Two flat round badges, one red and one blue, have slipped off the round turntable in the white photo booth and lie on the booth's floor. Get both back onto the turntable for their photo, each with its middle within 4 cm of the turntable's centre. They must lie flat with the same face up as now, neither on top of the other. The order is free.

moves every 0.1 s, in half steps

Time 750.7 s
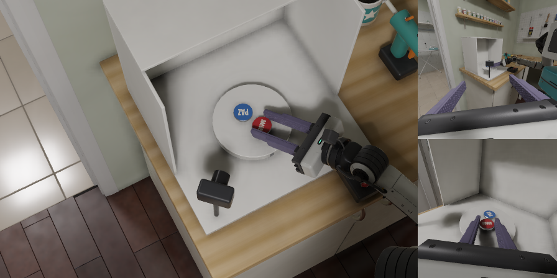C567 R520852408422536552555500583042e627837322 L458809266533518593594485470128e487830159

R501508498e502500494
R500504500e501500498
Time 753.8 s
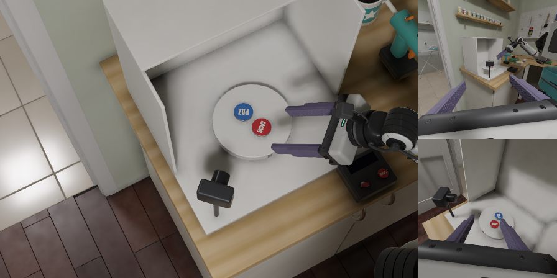C567 R530824391429564528537500593076e631824341 L458809266533518593594485470128e487830159

hold
hold
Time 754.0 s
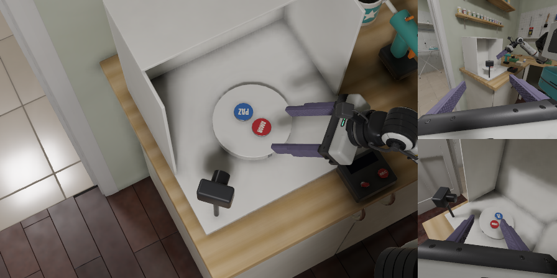C567 R530824391429564528537500593076e631824341 L458809266533518593594485470128e487830159

hold
hold
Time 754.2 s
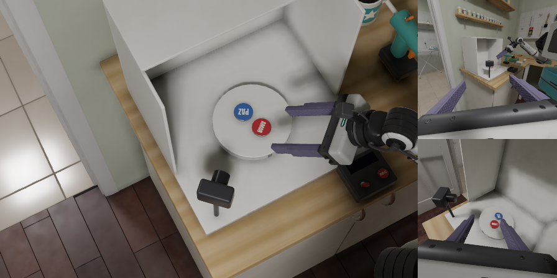C567 R530824391429564528537500593076e631824341 L458809266533518593594485470128e487830159

hold
hold
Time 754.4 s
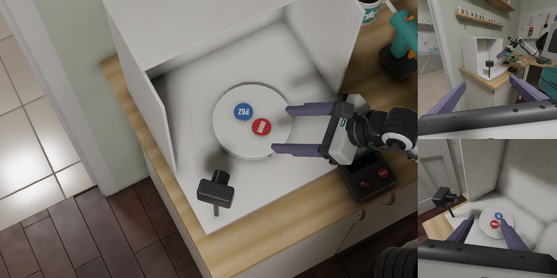C567 R530824391429564528537500593076e631824341 L458809266533518593594485470128e487830159

done
